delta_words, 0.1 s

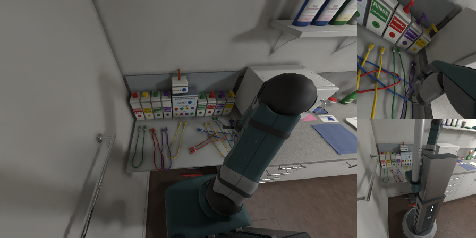R 382 688 470, 7 100 -4, 43 0 90, 17, tips 15 24 124, 15 69 126, 6 44 74. Base. Head -10 49. Camera 1661, 0 76 65, 100 0 0

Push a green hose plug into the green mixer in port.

R left 47 up 9 away 26 ccw 13 tipright 6 close 1t500500500i500500500m500500500 E499500
